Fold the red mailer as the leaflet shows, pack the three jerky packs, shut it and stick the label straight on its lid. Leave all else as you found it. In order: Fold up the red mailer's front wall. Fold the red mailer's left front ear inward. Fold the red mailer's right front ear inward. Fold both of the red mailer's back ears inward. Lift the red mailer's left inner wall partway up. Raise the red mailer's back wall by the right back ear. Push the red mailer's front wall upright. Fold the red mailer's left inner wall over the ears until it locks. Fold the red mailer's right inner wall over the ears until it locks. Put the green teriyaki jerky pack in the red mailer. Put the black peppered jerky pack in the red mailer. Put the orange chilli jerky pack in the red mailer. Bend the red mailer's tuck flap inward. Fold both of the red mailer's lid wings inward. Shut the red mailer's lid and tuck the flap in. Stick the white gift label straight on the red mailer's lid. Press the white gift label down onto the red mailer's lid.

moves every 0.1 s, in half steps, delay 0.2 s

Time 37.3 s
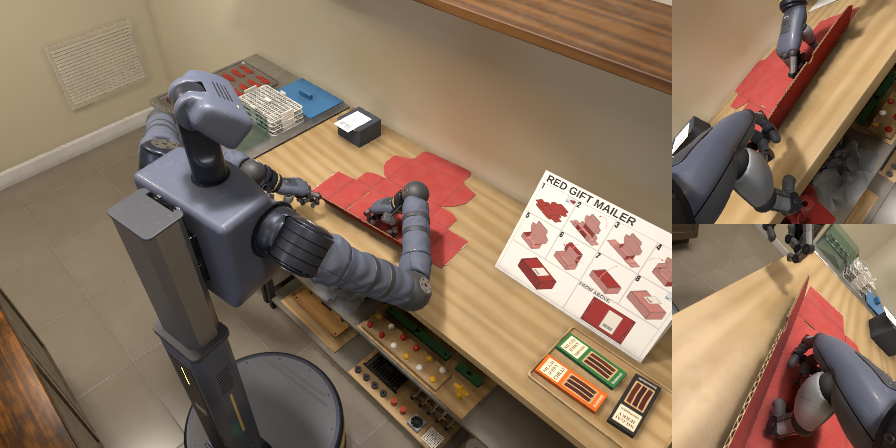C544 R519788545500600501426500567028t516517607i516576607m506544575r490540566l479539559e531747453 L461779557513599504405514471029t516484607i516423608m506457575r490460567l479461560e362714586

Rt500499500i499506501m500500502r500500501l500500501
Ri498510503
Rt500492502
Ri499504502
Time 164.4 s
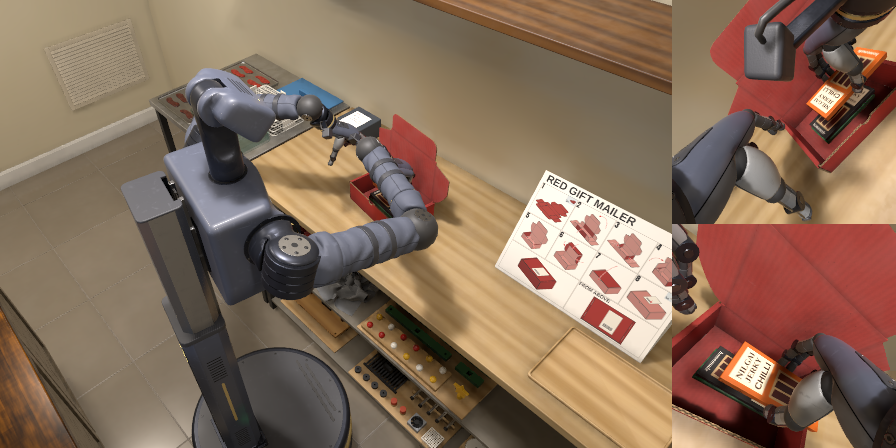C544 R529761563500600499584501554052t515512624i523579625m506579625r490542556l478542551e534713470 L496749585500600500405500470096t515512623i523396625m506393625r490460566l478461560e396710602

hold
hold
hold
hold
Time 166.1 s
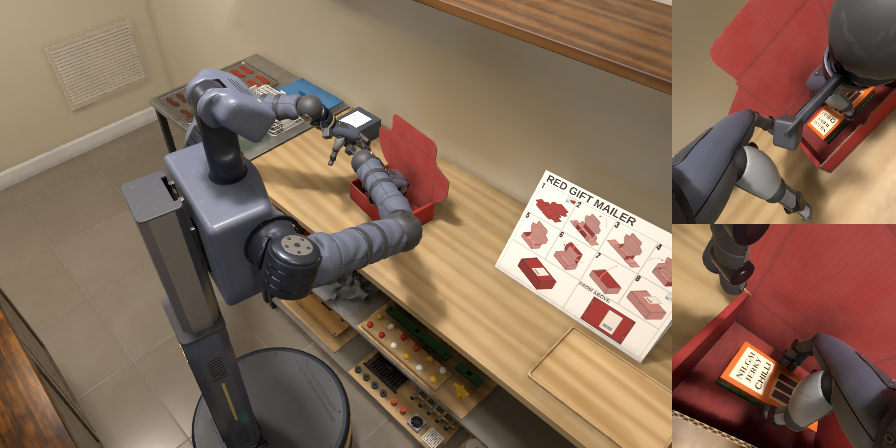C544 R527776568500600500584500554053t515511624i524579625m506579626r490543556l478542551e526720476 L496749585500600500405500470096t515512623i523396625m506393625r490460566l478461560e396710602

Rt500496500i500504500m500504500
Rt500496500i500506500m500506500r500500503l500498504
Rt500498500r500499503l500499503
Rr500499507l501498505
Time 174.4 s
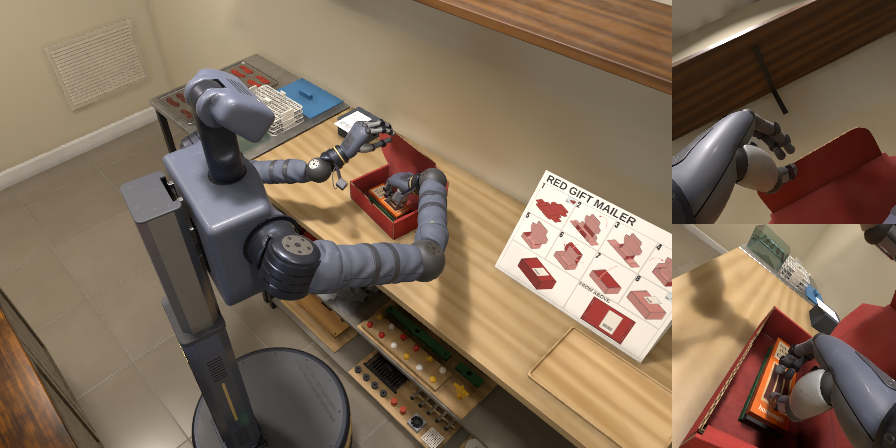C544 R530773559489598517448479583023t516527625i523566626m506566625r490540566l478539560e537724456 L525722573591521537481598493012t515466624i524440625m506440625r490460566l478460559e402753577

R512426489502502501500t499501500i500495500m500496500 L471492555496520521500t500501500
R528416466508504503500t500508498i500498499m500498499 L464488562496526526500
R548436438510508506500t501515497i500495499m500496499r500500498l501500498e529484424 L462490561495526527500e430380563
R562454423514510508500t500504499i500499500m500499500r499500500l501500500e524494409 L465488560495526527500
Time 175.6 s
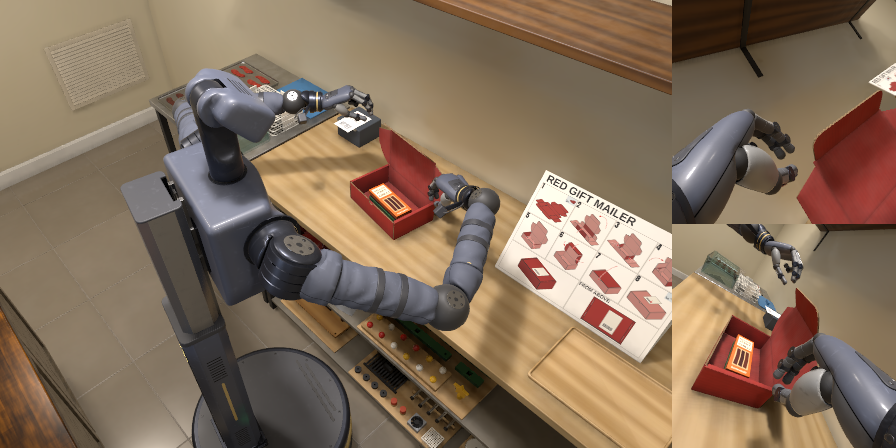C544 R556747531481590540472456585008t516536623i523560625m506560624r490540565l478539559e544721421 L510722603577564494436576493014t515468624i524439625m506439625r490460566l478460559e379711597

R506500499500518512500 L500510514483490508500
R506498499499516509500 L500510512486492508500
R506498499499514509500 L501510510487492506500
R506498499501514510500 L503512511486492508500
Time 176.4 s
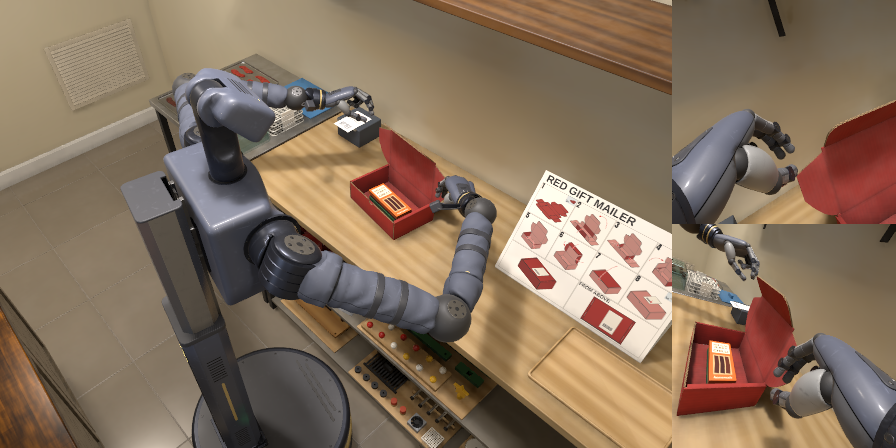C544 R559746531477586546505454589014t515533625i524562625m506561625r490540566l478539560e543720414 L511727609570570485430562464014t515468624i524439625m506439625r490460566l478460559e383694601

R512496500500530519500 L509522520473486514500
R510498499499532521500e506472483 L510528522472484515500
R510496499500530519500e508466484 L508526524470484514500
R511496502500530519500e507468488 L510526522469484516500
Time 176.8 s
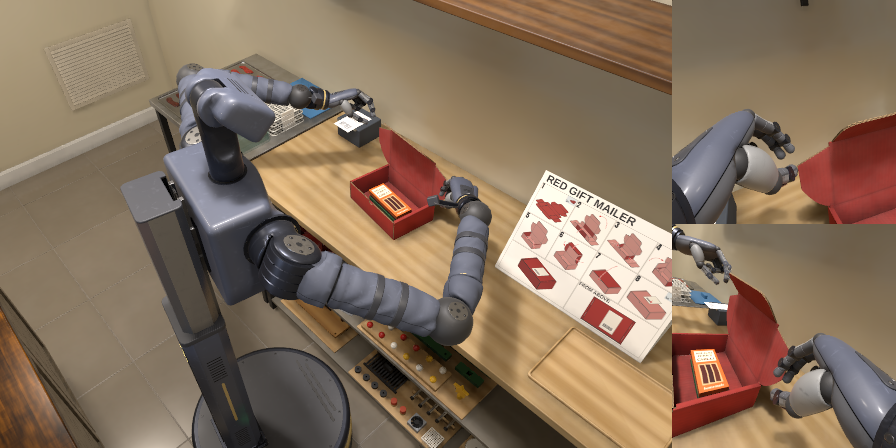C544 R561745531476583550528456586014t515532625i524562625m506561625r490540566l478539560e544718411 L512731613565572478430547447014t515468624i524439625m506439625r490460566l478460559e387688602

R511498502499530521500 L508526521470484514500
R508498503501524517500 L506518518478488510500
R506498501501516510500 L504514512486492508500
R504498500500512507500 L503510507489494507500
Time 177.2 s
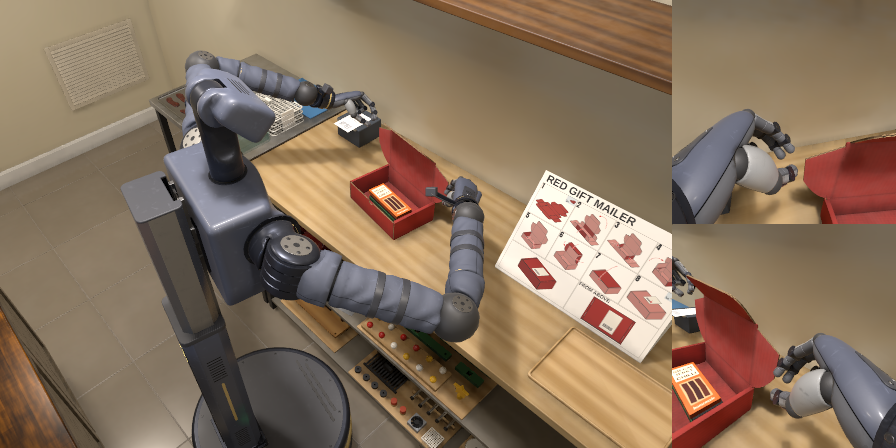C544 R564745531476580555552462577014t515532625i524562625m506561625r490540566l478539560e545712408 L514737617561573469434526430014t515468624i524439625m506439625r490460566l478460559e395679603

R503498499500512507500 L503508507490494505500
R503500499499512506500 L503508507490494505500
R504500500499510506500 L503510507491496506500e509500501
R503500502500510507500 L502508508490494505500e504508500
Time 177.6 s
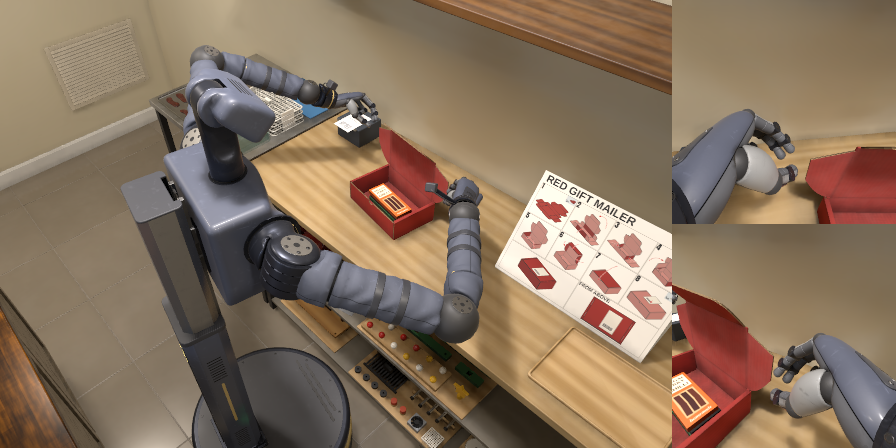C544 R565744531477578558561465571014t515532625i524562625m506561625r490540566l478539560e545712408 L515739619560572465436516425014t515468624i524439625m506439625r490460566l478460559e399675603

R502500501500512507500 L503508511487494506500e507504500
R503496502500512507500 L506502509484494507500e509502501
R504500500500512507500 L505508508484492507500e510512504
R504498500500512507500 L505512508484492507500e507520504
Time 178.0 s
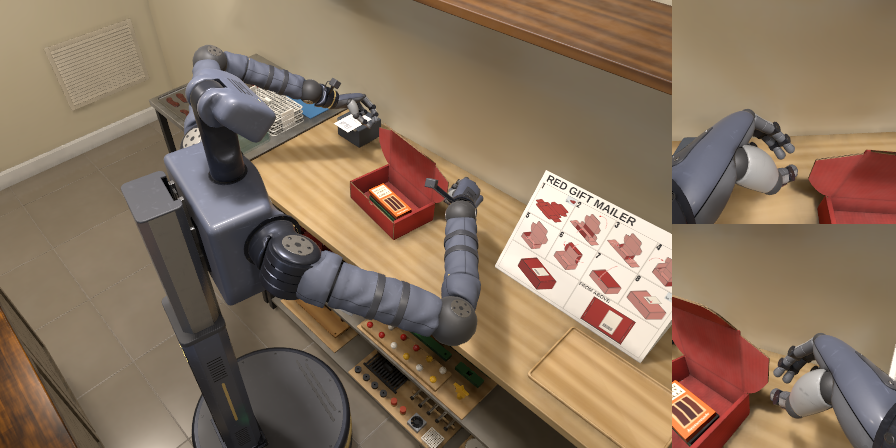C544 R566744532478577560569469566014t515532625i524562625m506561625r490540566l478539560e544714408 L515741621559572463438510422014t515468624i524439625m506439625r490460566l478460559e401675604

R504498500500516512500 L503510507490496505500e505516503
R508498503499524516500 Le502506501
R511498502500530519500
R511498502500532519500e496518514
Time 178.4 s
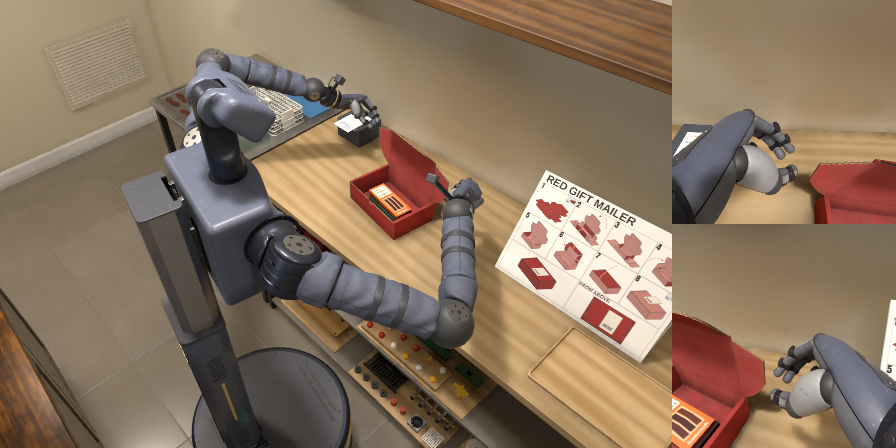C544 R567744532478575562578475557014t515532625i524562625m506561625r490540566l478539560e543717409 L516743622557571459442500419014t515468624i524439625m506439625r490460566l478460559e403678604

R510496504499532521500
R510496504499532521500
R510498504500532519500
R511498502500530519500
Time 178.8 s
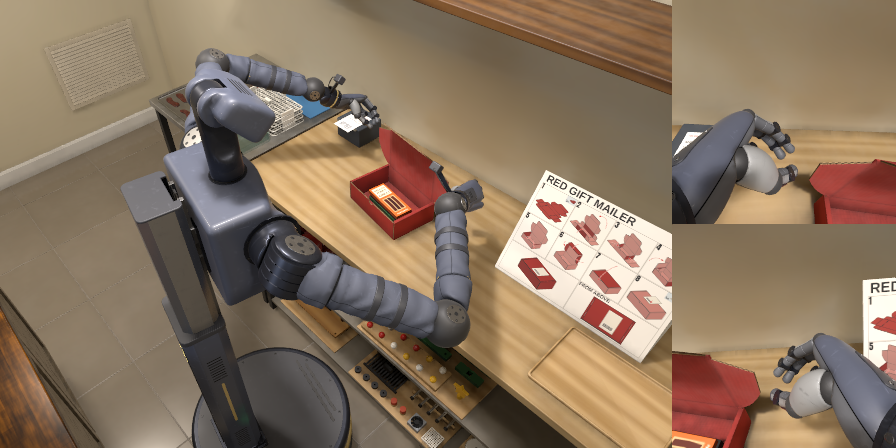C544 R569743533483572567592488536014t515532625i524562625m506561625r490540566l478539560e543721412 L516743622557571459442500419014t515468624i524439625m506439625r490460566l478460559e403678604

R506498501500522514500
hold
R499498502499502502500
R500498500
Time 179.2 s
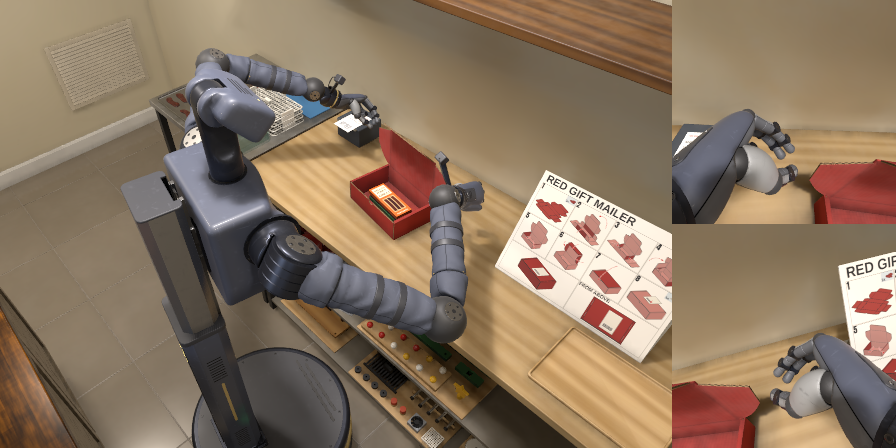C544 R571743533487570570598500518014t515532625i524562625m506561625r490540566l478539560e542724416 L516743622557571459442500419014t515468624i524439625m506439625r490460566l478460559e403678604

hold
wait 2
L499498497
R500500500
hold
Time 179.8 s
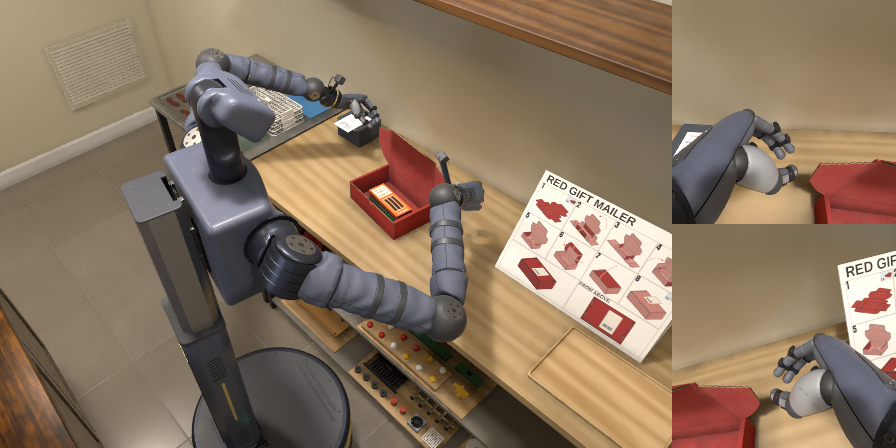C544 R571742534487571569598500518014t515532625i524562625m506561625r490540566l478539560e542724417 L516743622557571459442500419014t515468624i524439625m506439625r490460566l478460559e403678604

hold
R491500511500502500500 L506500487500498500500e511482497
R482500524500504500500 L512502472498496499500e514490500
R480500528500504500500 L517500468498496499500
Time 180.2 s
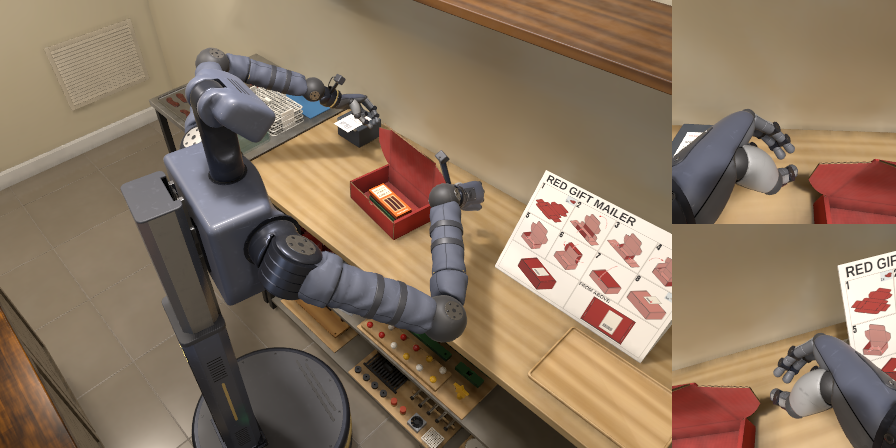C544 R571743534487571569598500518014t515532625i524562625m506561625r490540566l478539560e542724417 L516743622557571459442500419014t515468624i524439625m506439625r490460566l478460559e403678604

R479500529500506500500 L516500470500494500500
R472500541500508500500 L522500462500492500500
R467500545500508500500t500506500i500495500m500495500e496508552 L526498455500492500500t500495500i500505500m500505500
R480500528500510500500 L516498470500490500500
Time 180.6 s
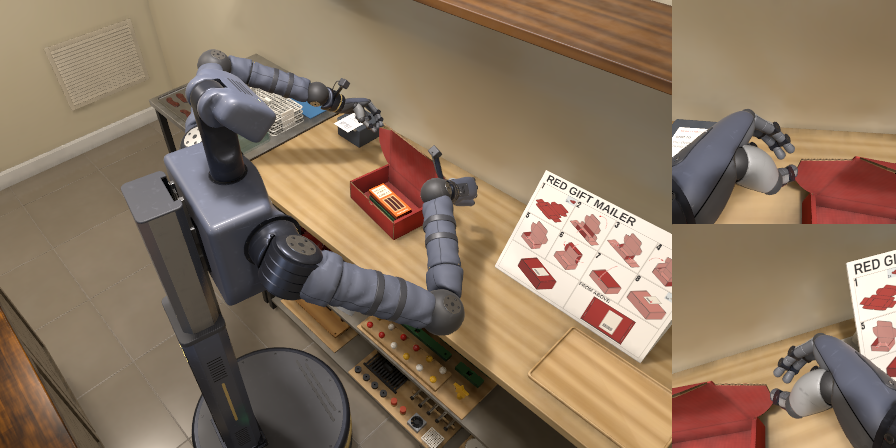C544 R567743539490571570599500514014t515532625i524562625m506561625r490540566l478539560e542726423 L519743615559571461444500417014t515468624i524439625m506439625r490460566l478460559e403680605

R495500508501512498500t500506500i500495500m500495500 L505498489500488500500t500495500i500505500m500505500
R498500499500512500500t500501500i500495500 L499500497500488500500t500495500i500505500m500501500
R497500498500512500500i500495500m500500499 L498500499500488500500t500500499i500505500
R497500501500512500500t500503499i500497500m500498499 L498500499500488500500t500498499i500501500m500503499
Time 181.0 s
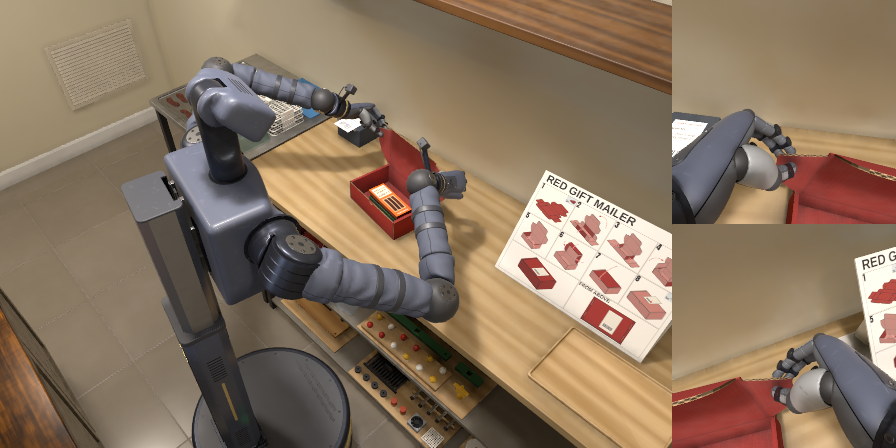C544 R563743546495571571600500507005t515537625i524557625m506557626r490540566l478539560e541728431 L523743609561571465451500413005t515463625i524444625m506443626r490460566l478460559e404685605

R497500501500514500500t501512496i499497498m500494497r500500499l501500499 L499500497500486500500t501490496i499503498m500508496r500500499l501500499
R494502499500524500500t502519493i498495497m499490496r500500497l501500497 L496500495500476500500t502482494i498506497m499511495r500500497l501500497
R488502497500532500500t503523491i498493496m499488494 L492500490500468500500t503478491i498507496m499512494
R484500495500536500500r500500497l501500497e488508542 L489500488500464500500t503480492r500500497l500500498
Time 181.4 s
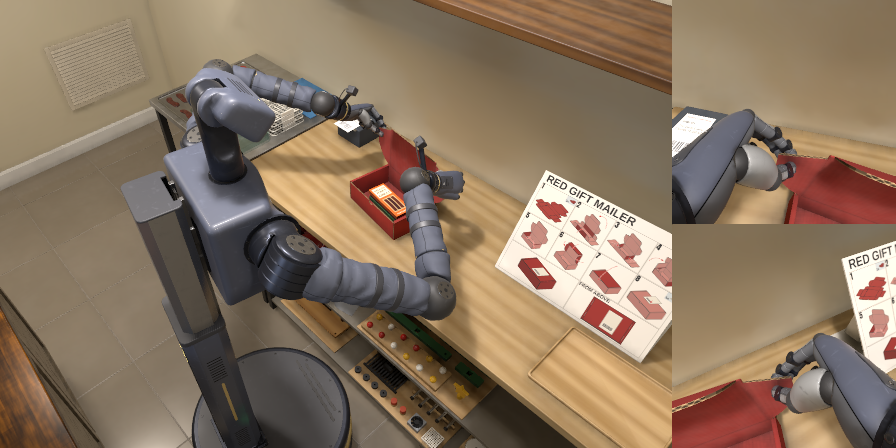C544 R563742545502571571600500497002t515538625i523552625m507558626r490540566l479539559e540729434 L523743609565571471460500408002t515463624i524448625m507443626r490460566l479460559e404687605

R483500494500538500500t503520492m499487494r500500497e488506546 L488500485500462500500r500500497l500500498
R479500496500538500500r500500497l500500498 L487500483500462500500m498513494l500499498
R473500497500536500500t504520492r500500497l500500498 L486500477500464500500r500500497l501499498
R469500500500536500500 L487500471501466498500
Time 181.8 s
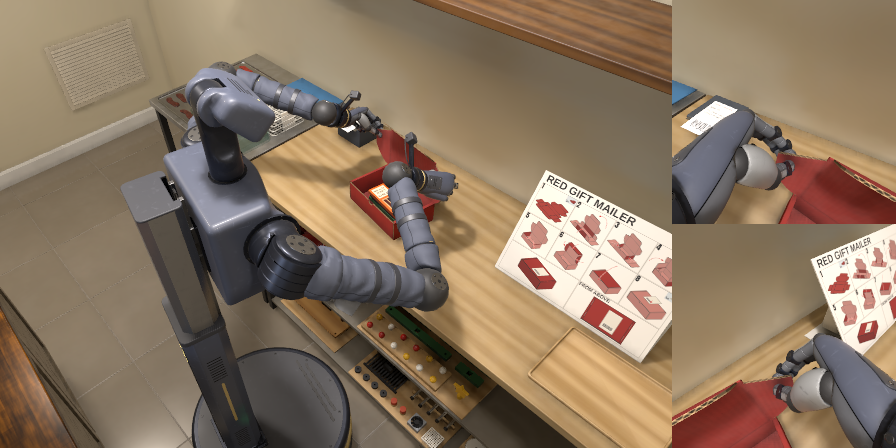C544 R560742545520570568596500472000t514540624i523551624m507558626r490540562l479539556e537732442 L521743607570571489485500401000t514460624i523449624m507443626r490460562l479460556e408689605

R466500505503532499500r500501497l500501498 L490500468500468496500t506482493m500515492r500499497l500499498
R466500509507528497500 L495500466500472493500
R468502513508522495500 L501502465500478493500e544522494
R471502517506516494500t504518493i498491497r499501499l500501499 L505502465501486491500i498508497m498513494r499499499l500499498e536524494
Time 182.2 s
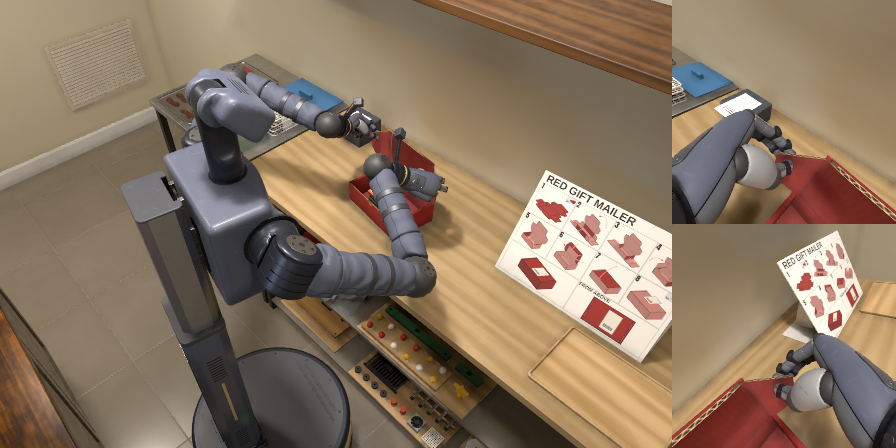C544 R555743544538570561585500447000t514541624i523552624m507558626r490540559l479540553e532734454 L518742603572569509511500401000t513459623i523448624m506443626r490460559l479459553e416691605

R475500517506508494500t502513495i499493497m499492496r500501499 L506502468503492492500t503488495i498506498m498508496r500499499l500500499e526526495
R483500513505500496500t500504499i500498499m500499500r501500500 L505500477500500496500t500496499i499502499m500501500r501500500l500500501e508522498
R487502509504492498500t499500499i500500499m500503501r500499501l500499501 L504500486499508497500t499501500i500500499m501497501r500501501e493512500
R490502508503488499500t499498499i499501499m501505501 L502502489499510497500t499502500i501499499m501495501e488512500
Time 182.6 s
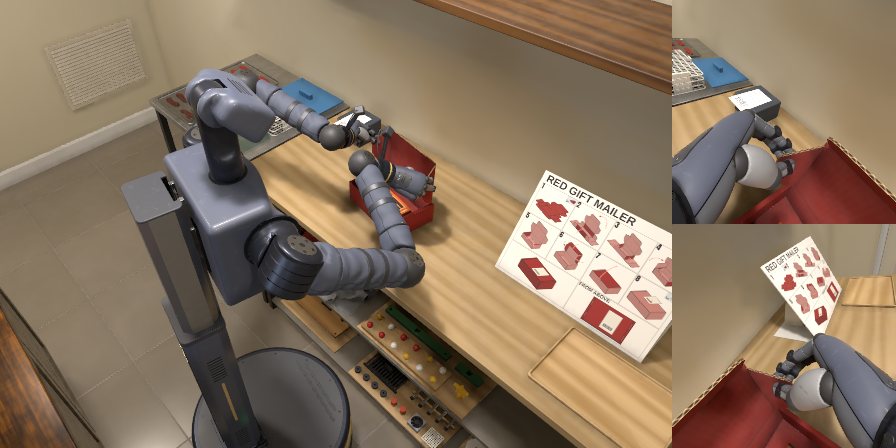C544 R550743546549565559577500436000t516541624i523554625m506554624r490542557l478541552e527736461 L518743597574565519524501403000t515459623i523447625m507446624r490459557l478458551e423696604

R491502506503486499500t499500500i499498500m500502501 L502502489499512497500t499500499i500502499m500498500e480516502
R489504510504480498500t499499500i499498499m500502500 L504504486500520496500t500501500i500501500m500498500e471522501
R486506510507474497500t499493500i500503499m500506500 L503506483503526492500t500505500i499498500m500495500e461520502
R485506509508472495500t499491500i500506499r500500503l501499503 L502504482501528491500t500508501i500494500m500494500r500500503l500500502
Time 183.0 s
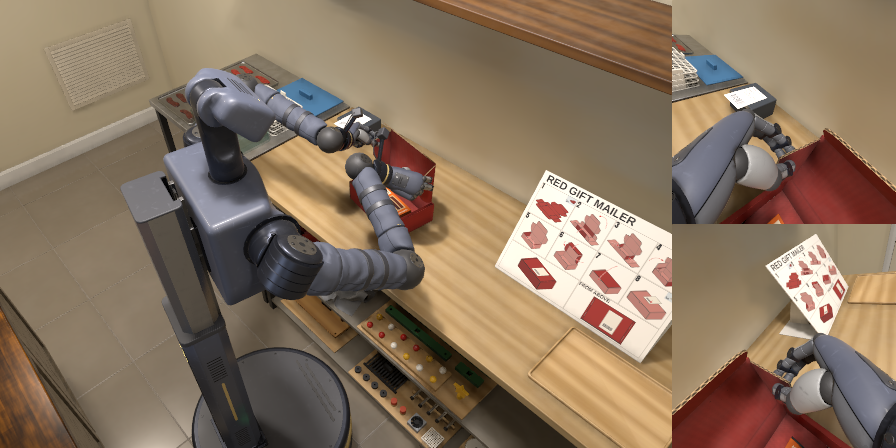C544 R548743548546563563581500441003t515539624i524558626m507558625r490540558l478540553e527737460 L518743595576563514518500402003t515461623i524443625m508442625r490460558l478458553e420699604

R486504510508472495500t500493500i500503499m500503500r500500504l501499504e517500466 L504504482501528491500t500507500i499495499m499496500r500500504
R486502515507476497500t500493500i499505499m500504500r500499503 L506504483500524493500t500507500i499492499m499495500r500501503l501502503
R488500511506478499500t500494500i499504499m500505500r500499503l500500503 L504502486499520494500t500505500i499494499m499496500r500500502l500501502
R493500489503480499500r500500502 L486502500499520497500t500505501i500495500m499496500r500500502l500501502
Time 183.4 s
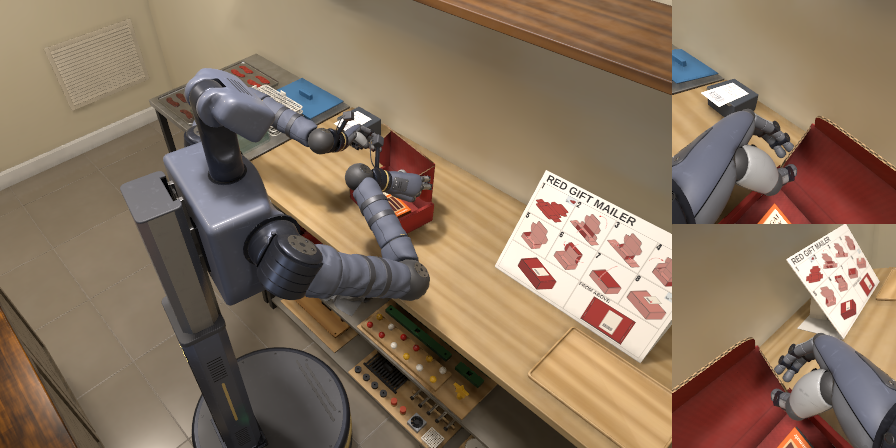C544 R544743550535558574591500458018t515531624i524566625m506563625r490540561l479539555e530738453 L519743590582558499499500400017t515468624i524436625m507437625r490460560l478458554e412702605

R499502457502478501500t500495500i500502499m500505500r500500502 L461502518500520500500t500506501i500496500m500495500r500500502l500500502
R503504427504472500500m500504500r500500502l500500502e527496385 L436504535498526496500r500500502
R511504415507468497500i500501500r500500502e527484359 L428504544498534492500m500497500r500500502l500500502
R523506441507464500500i500499501e521474376 L456504543498536492500i500502501r500500502
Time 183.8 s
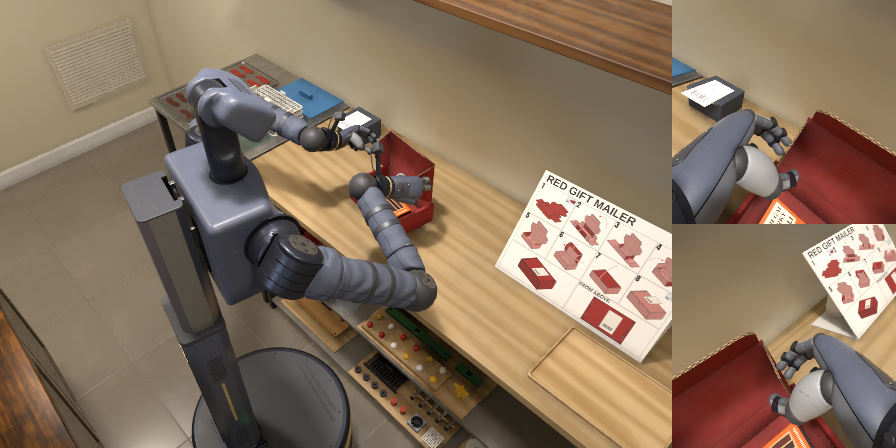C544 R542744547523556580596500473030t514525624i523573625m507569625r490540564l478539558e533738443 L515744590582556486484500401031t514475625i523426625m506432625r490460563l478460557e402700605

R535504477506462501500i500497501e516466406 L492504542496536495500i500503501
R546506498506462501500e515462431 L517508544495536497500l501501501
R550506503506464501500e514460447 L522508544496538495500i500502500
R548506502506464501500e514458459 L521504542495538492500
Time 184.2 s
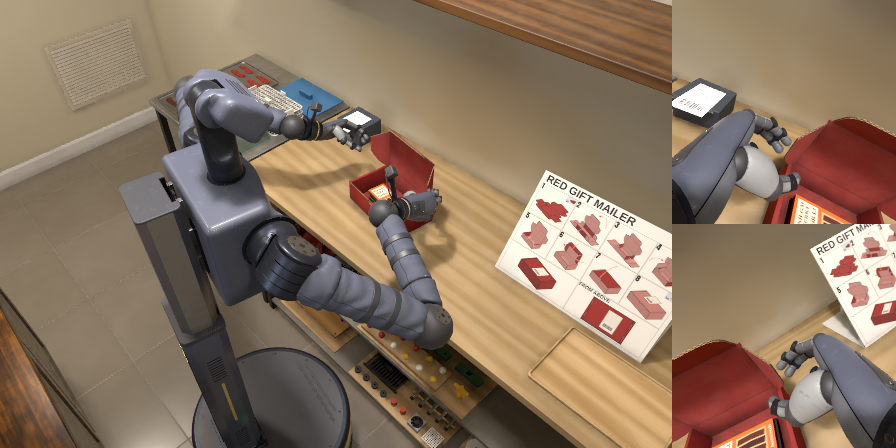C544 R546745535501551586600501499034t514523624i523573625m507571625r490540565l478539560e538733417 L506744598578551464458499409035t514477625i523427626m506429625r490460565l478460559e383696601

R547502501506464501500e517450473 L521500542495536492500
R548504502506464501500e523440486 L522500540496536495500
R549504505506464501500e529424502 L523504538496534495500
R543504506506468501500 L519506533498530496500
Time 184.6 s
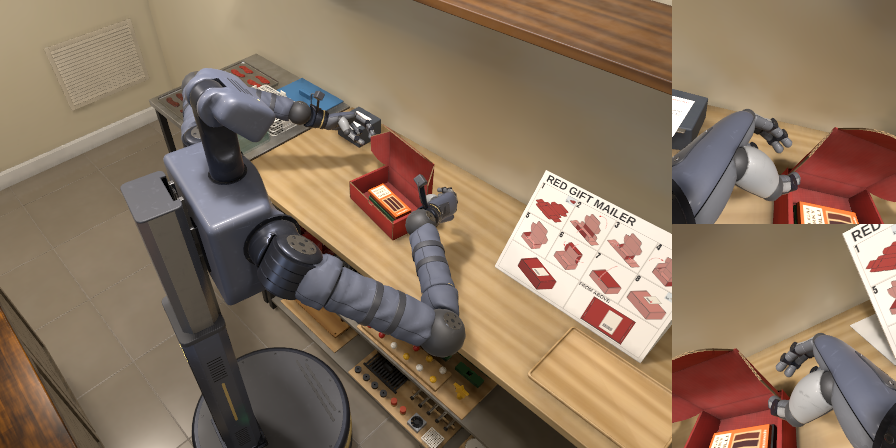C544 R554746536476547585596501526033t514523624i523571625m507571625r490540566l478539560e541724408 L511746607567546442435499424034t514478625i523429626m506429625r490460566l479461560e391694603

R537500504506474501500 L514504527498526496500
R532498501504480500500 L512500522498522496500
R523496498503488499500 L509500513498512499500
hold
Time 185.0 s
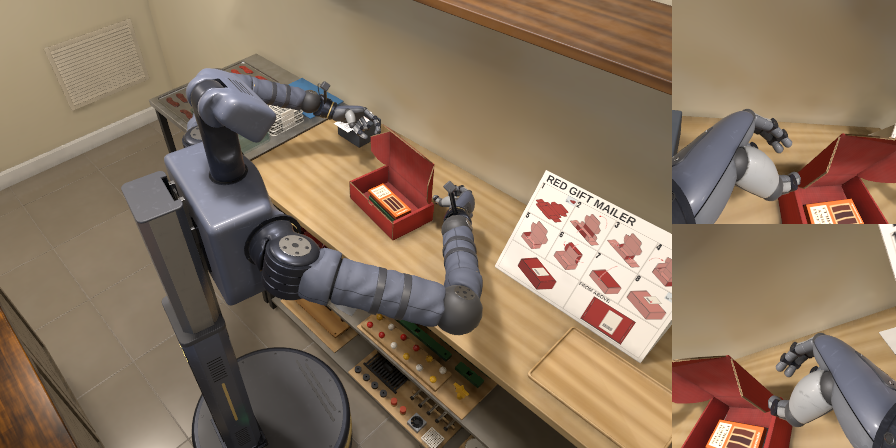C544 R562747536455543579587501549033t514523624i523571625m507571625r490540566l478539560e547706411 L514746614552543427419500442034t514478625i523429626m506429625r490460566l479461560e404694605

R498500499498500499500 L498498499500500500500
L498498499
hold
R497500505 L503500495m500501500
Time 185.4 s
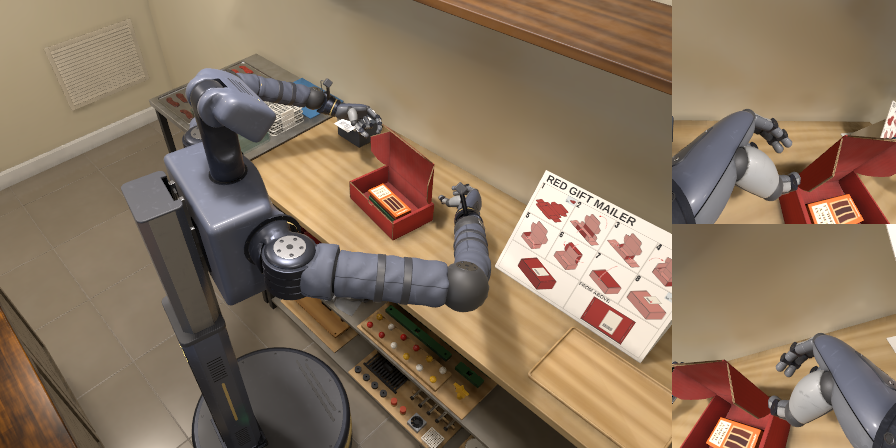C544 R565746536451542577584500554033t514523624i523571625m507571625r490540566l478539560e549697415 L515746615548542423415500447034t514478625i523429626m506429625r490460566l479461560e408695605

R481502526501500498500t501504500i500498500m500498500r500501500l501500499 L517500473501500498500
R466500547502500497500t501499500i501500500m499500500l501500500 L530500448502500497500
R464500550t501506499i500497499m500497499l500500499 L534502441
R469500546t500498500i500501500m500501500r500500501l500500501 L530500448
